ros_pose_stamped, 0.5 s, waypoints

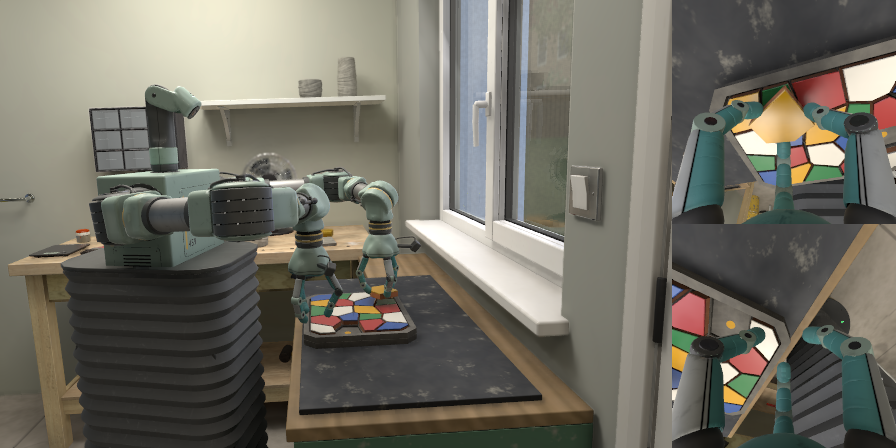R 408 -92 96, 0 0 -100, -98 -21 0, 50, tips 0 -33 146, 29 16 146, -29 16 146. L 534 146 80, 0 0 -100, 49 -87 0, 52, tips 0 34 146, 31 -18 146, -29 -17 146. Base. Camera 677 -1081 456, -20 97 -16, 98 20 -4
right_pose: {position: {x: 0.4076, y: -0.0919, z: 0.0958}, orientation: {x: -0.778, y: 0.629, z: 0.000, w: 0.001}}
right_gripper: {position: 0.0498}
right_thumb: {thumb_x: 0.0000, thumb_y: -0.0328, thumb_z: 0.1459}
right_index: {index_x: 0.0285, index_y: 0.0163, index_z: 0.1464}
right_middle: {middle_x: -0.0288, middle_y: 0.0162, middle_z: 0.1462}
left_pose: {position: {x: 0.5342, y: 0.1460, z: 0.0799}, orientation: {x: -0.967, y: -0.256, z: -0.002, w: 0.000}}
left_gripper: {position: 0.0523}
left_thumb: {thumb_x: 0.0000, thumb_y: 0.0337, thumb_z: 0.1463}
left_index: {index_x: 0.0307, index_y: -0.0176, index_z: 0.1463}
left_middle: {middle_x: -0.0289, middle_y: -0.0168, middle_z: 0.1465}
base: {forward: 0.0000, left: 0.0000, turn_left: 0.000}

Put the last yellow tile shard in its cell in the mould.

right_pose: {position: {x: 0.4242, y: -0.2206, z: 0.0947}, orientation: {x: -0.778, y: 0.629, z: -0.001, w: -0.001}}
right_gripper: {position: 0.0495}
right_index: {index_x: 0.0282, index_y: 0.0162, index_z: 0.1463}
right_middle: {middle_x: -0.0285, middle_y: 0.0159, middle_z: 0.1462}
left_pose: {position: {x: 0.4918, y: 0.0105, z: 0.0787}, orientation: {x: -0.992, y: -0.124, z: -0.001, w: 0.002}}
left_gripper: {position: 0.0377}
left_thumb: {thumb_x: 0.0000, thumb_y: 0.0224, thumb_z: 0.1429}
left_index: {index_x: 0.0170, index_y: -0.0097, index_z: 0.1417}
left_middle: {middle_x: -0.0150, middle_y: -0.0085, middle_z: 0.1420}
base: {forward: -0.0001, left: -0.0001, turn_left: 0.000}
